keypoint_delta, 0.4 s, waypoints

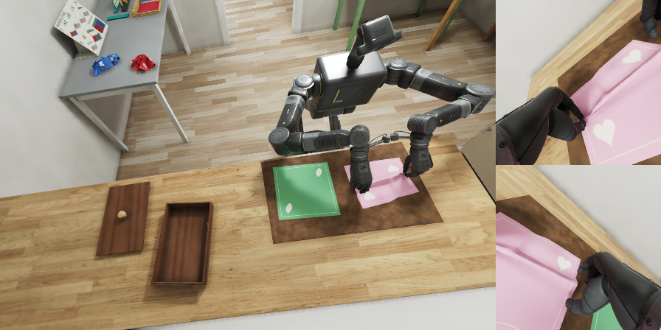R 360 937 420, 0 100 0, 14 0 -99, 37, tips 15 11 124, 15 83 125, 6 44 74, -10 40 66, -22 39 59. L 573 958 467, 0 100 0, -13 0 99, 0, tips 15 -38 123, 17 -52 123, 6 -45 63, -11 -43 56, -22 -42 51. Base. Camera 981, -9 86 49, 99 11 0

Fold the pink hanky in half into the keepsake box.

R501525499500500496499500504t500500500i500500500m500500500r500500500l500500500 L500500500t501495498i501503499m500500500r500500500l500500500 B500500500
